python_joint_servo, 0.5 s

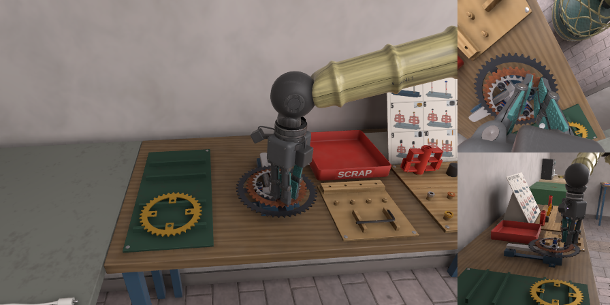R joints 137 27 58 112 127 71 37, 622 -24 95, -1 0 -100, -49 87 0, 15. Torso joints 431. Camera 119 229 558, 81 -20 -55, -25 -97 -2
arm.servo_j([2.384, 0.479, 1.004, 1.957, 2.215, 1.247, 0.649])
arm.gripper.move(0.015)
torso.move(0.431)

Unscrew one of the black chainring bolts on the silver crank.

arm.servo_j([2.542, 0.333, 0.803, 1.941, 2.412, 1.092, 1.643])
